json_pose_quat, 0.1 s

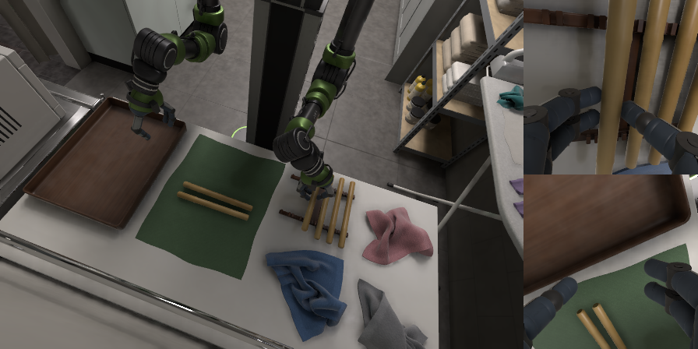R 482 -227 999, 0 0 -100, -94 35 0, 60, tips 0 -39 145, 12 38 147, -12 38 147. L 474 289 909, 1 21 -98, 2 98 21, 15, tips 0 17 145, 12 -16 147, -12 -16 147. Base. Camera 864 177 1628, -48 -8 -87, -32 94 9
{"right": {"position": [0.482, -0.227, 0.999], "rotation": [0.001, 0.572, -0.820, -0.001], "gripper": 0.060, "thumb": [0.000, -0.039, 0.145], "index": [0.012, 0.038, 0.147], "middle": [-0.012, 0.038, 0.147]}, "left": {"position": [0.474, 0.289, 0.909], "rotation": [0.004, 0.010, 0.994, 0.105], "gripper": 0.015, "thumb": [0.000, 0.017, 0.145], "index": [0.012, -0.016, 0.147], "middle": [-0.012, -0.016, 0.147]}, "base": [0.000, 0.000, 0.000]}

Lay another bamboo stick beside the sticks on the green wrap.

{"right": {"index": [0.012, 0.038, 0.146], "middle": [-0.012, 0.038, 0.146]}, "left": {"position": [0.480, 0.258, 0.926], "rotation": [0.012, 0.085, 0.991, 0.104], "gripper": 0.001, "thumb": [0.000, 0.007, 0.141], "index": [0.012, -0.009, 0.144], "middle": [-0.012, -0.008, 0.144]}}
